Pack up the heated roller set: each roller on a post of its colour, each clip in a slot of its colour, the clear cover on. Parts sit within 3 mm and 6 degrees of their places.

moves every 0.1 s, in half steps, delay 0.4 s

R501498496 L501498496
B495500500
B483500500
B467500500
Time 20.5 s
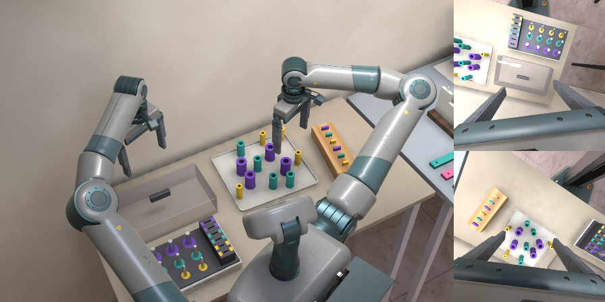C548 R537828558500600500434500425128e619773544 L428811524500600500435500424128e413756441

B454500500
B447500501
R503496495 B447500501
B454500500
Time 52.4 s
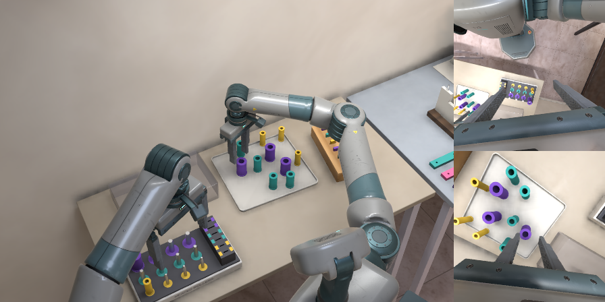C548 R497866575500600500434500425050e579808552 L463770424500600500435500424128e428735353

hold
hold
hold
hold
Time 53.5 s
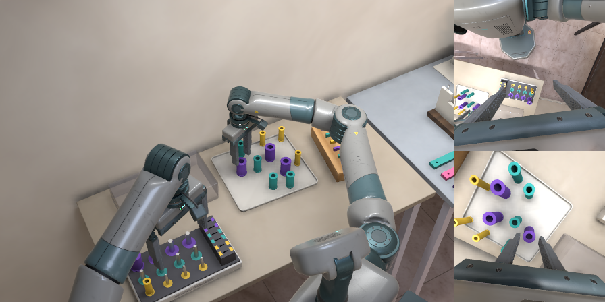C548 R497869576500600500434500425050e579809552 L463770424500600500435500424128e428735353

R501546496500500500500
R501530496
R501516498
hold
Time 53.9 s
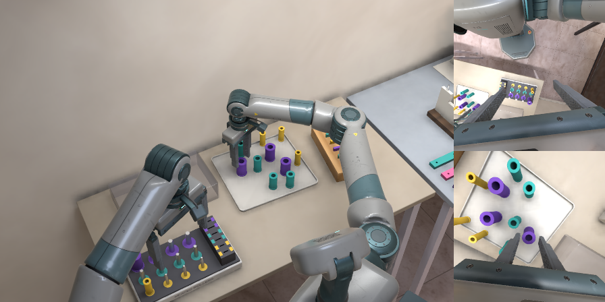C548 R497875576500600500435500424050e579811553 L463770424500600500435500424128e428735353

hold
hold
R501498498500500500460
R501498498500500500460
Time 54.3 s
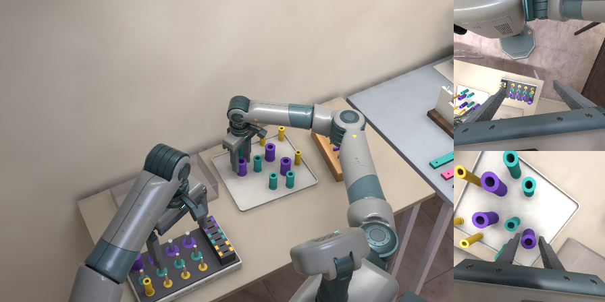C548 R497879576500600500434500424050e579813553 L463770424500600500435500424128e428735353

R501498496500500500464
hold
R501482496
R501458498
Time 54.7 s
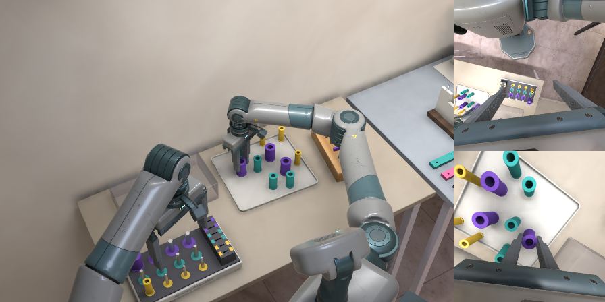C548 R497879576500600500434500424036e579813553 L463770424500600500435500424128e428735353

R499422498
R499392498e486448498
R490382483500496500500
R473388460501494498500
R452412432501492498500
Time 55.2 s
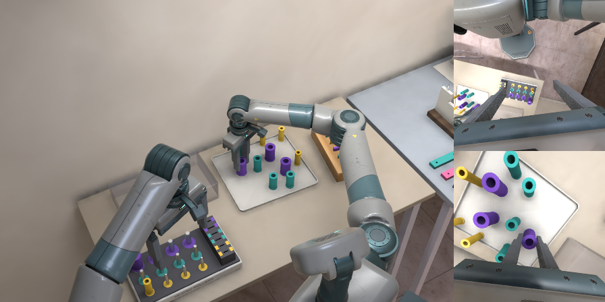C548 R497875576500600500434500424036e579811553 L463770424500600500435500424128e428735353

R435440410501490498500
R425468398500490500500
R423484393500490500500
R421492390500492500500
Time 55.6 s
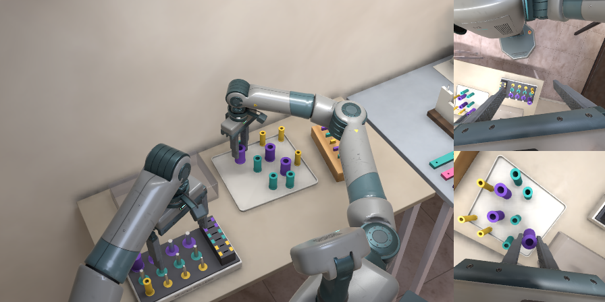C548 R495857573500600500436500423036e575802552 L463770424500600500435500424128e428735353

R420496388498492499500
R420498388498492501500e414494482
R420498388498490501500e413492477
R421498390499490502500e412490473
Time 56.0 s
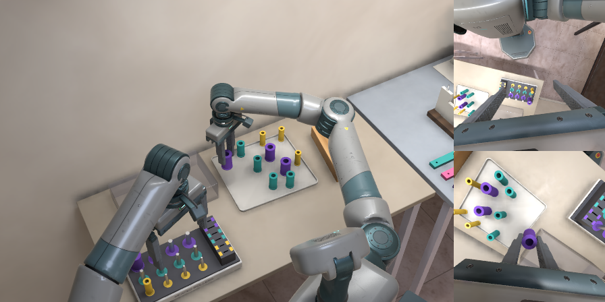C548 R482851556501600501441501420036e563800550 L463770424500600500435500424128e428735353

R421498390500490500500
R421496390500492500500
R420496388499492502500
R422498389499490502500
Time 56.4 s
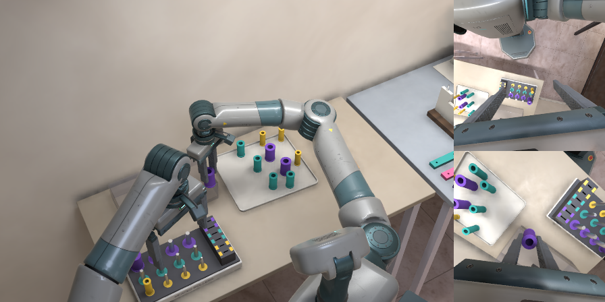C548 R468851537501600500445500417036e549798547 L463770424500600500435500424128e428734353

R421498390499490502500
R421498392500490500500
R423498393500492500500
R427498398499492502500
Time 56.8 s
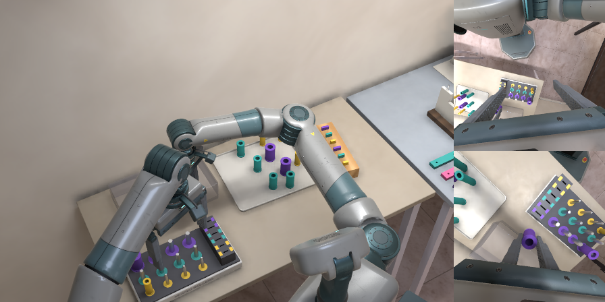C548 R454851518501600500449501414036e532797540 L463770424500600500435500424128e428734353

R436500407499492502500
R446502422
R455504436499496502500
R468508455
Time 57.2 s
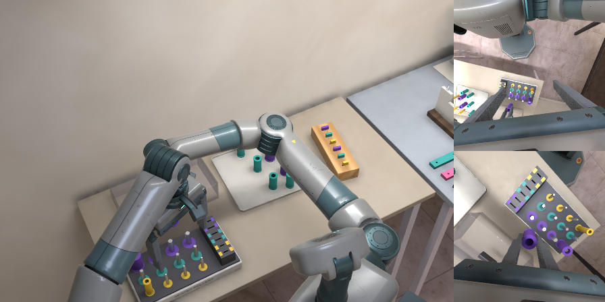C548 R442851502501600500454501411036e519796532 L463770424500600500435500424128e428734353

R482512475
R495512488
hold
hold
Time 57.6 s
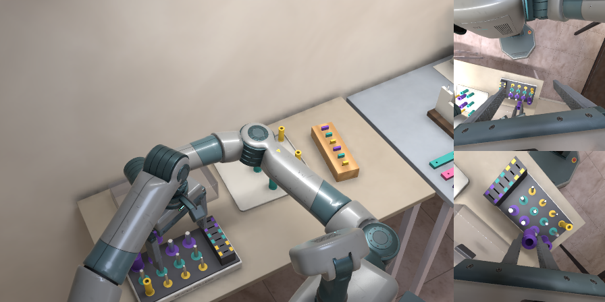C548 R430852487501600500457500410036e506796521 L463770423500600500435500424128e428734353

hold
hold
hold
R504498501
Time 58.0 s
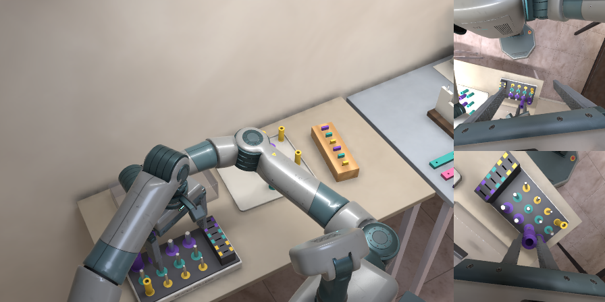C548 R428854484500600500457500410036e505797520 L463770423500600500435500424128e428734353

R505500503
hold
hold
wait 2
R502514499
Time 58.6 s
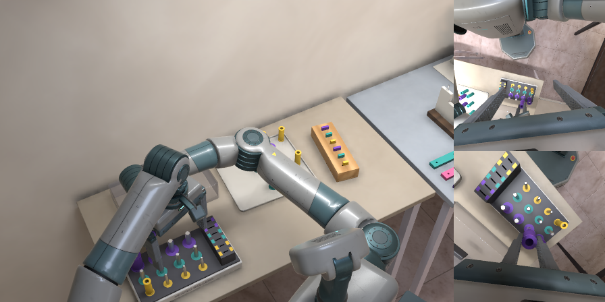C548 R429854485500600500457500410036e505798520 L463770423500600500435500424128e428734353

R502532499
R502558501e499528504
R502570501
R502568501
R504556499
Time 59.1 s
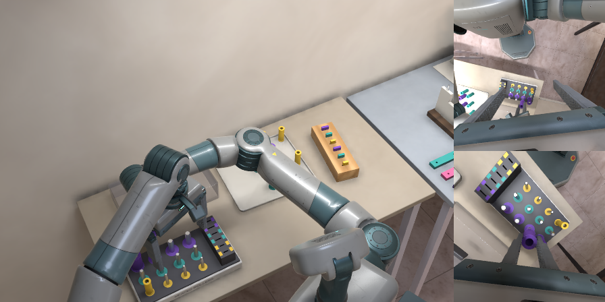C548 R429855485500600500457500410036e505799521 L463770423500600500435500424128e428734353

R504534499
R504518499500498500515
hold
hold
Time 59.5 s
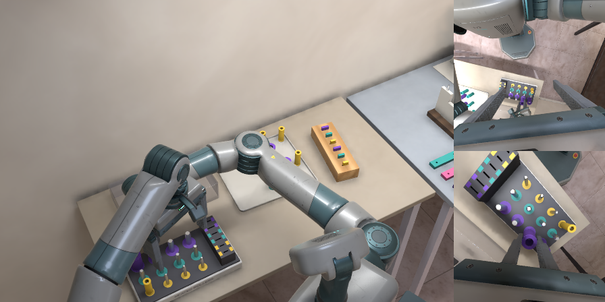C548 R429866485500600500457500410036e505803521 L463770423500600500435500424128e428734353

hold
hold
hold
R502456499
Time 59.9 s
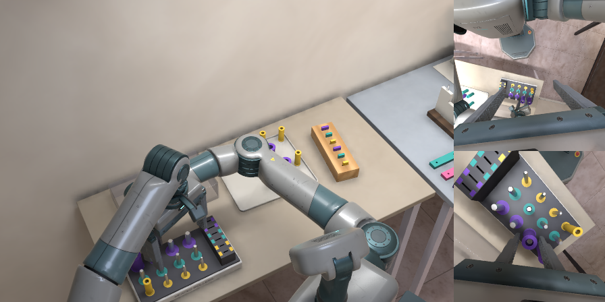C548 R429870485500600500458500409051e505806522 L463770423500600500435500424128e428734353

R507418504500502500500
R533408523500506500500
R564430548500510500500
R593462570500514500500
R605484581500514500492
R612498585500516500500
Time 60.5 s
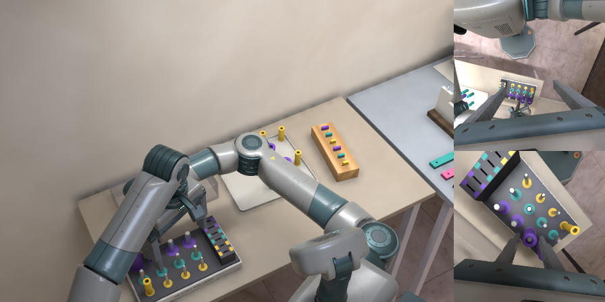C548 R429863485500600500458500409051e507800522 L463770423500600500435500424128e428734353

R612504585500516500500
R613506583501516498500
R613506583499516498500
R613506583499516498500
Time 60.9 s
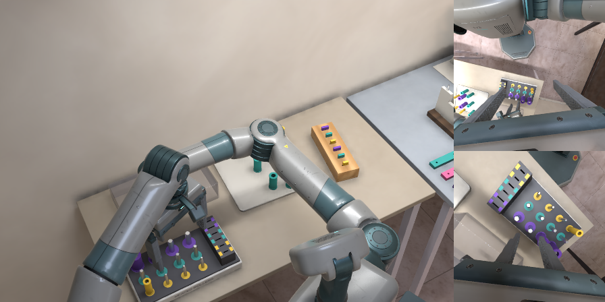C548 R444856497500600500451500413043e523799535 L463770424500600500435500424128e428734353

R612506585501516498500e619506542
R612506585501516498500
R611506583501516498500
R611506583500516500500
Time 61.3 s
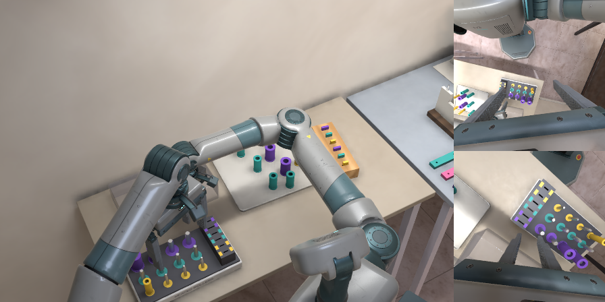C548 R463857511499600500443500418043e544801545 L463770423500600500435500424128e428734353

R611506583501516498500
R610506585501516498500
R611504583501516498500e615510503
R611506583500516500500e616510497
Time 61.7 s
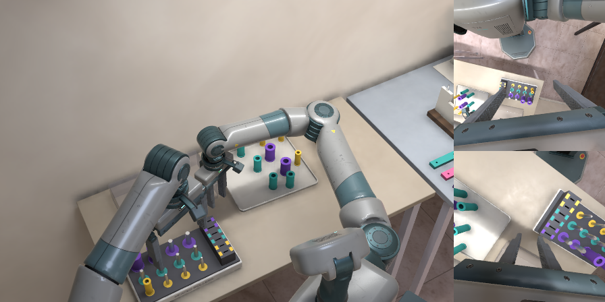C548 R482859526500600500435500424043e566802551 L463770424500600500435500424128e428735353

R609508582500516500500e612508492
R604514577500514500500e604512488
R595520570501514498500
R578528558501512498500
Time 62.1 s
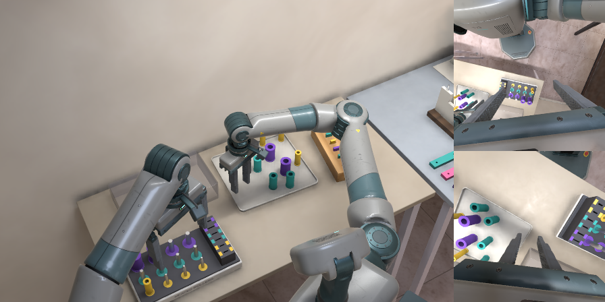C548 R501860541500600500428500431043e587805552 L463770424500600500435500424128e428734353

R557534542501510498500
R533534523
R514528510
R504516501
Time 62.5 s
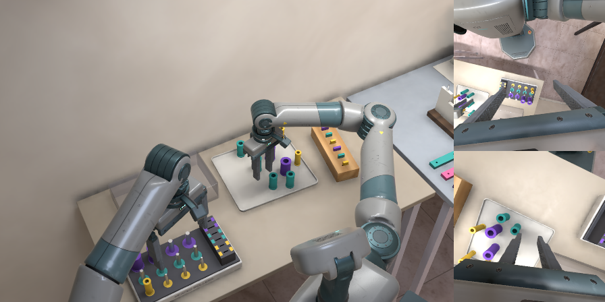C548 R518863555500600500422500437043e604807550 L463770424500600500435500424128e428735353

hold
hold
hold
hold
